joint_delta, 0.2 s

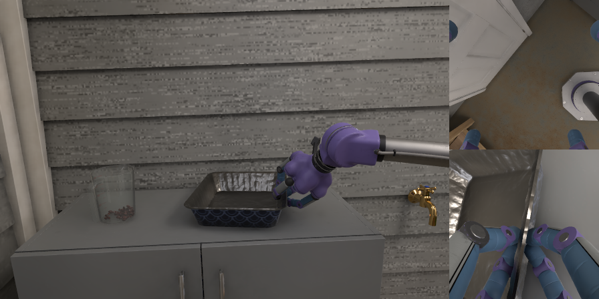R joints -13 52 117 36 -68 -117, 590 -488 55, 71 -21 -67, -65 15 -74, 12, tips 0 -17 178, 13 1 179, 0 14 178, -15 -1 180. L joints 42 112 142 -103 111 -45, 350 371 440, 38 14 -91, 57 -82 11, 195, tips 0 110 179, 110 0 179, 0 -110 179, -110 0 179. Camera 162 272 385, 63 -74 -22, -77 -64 -3

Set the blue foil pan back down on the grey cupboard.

R514470496501468492499t500501500i499499499m500500500r502501499 L500500500500500500500
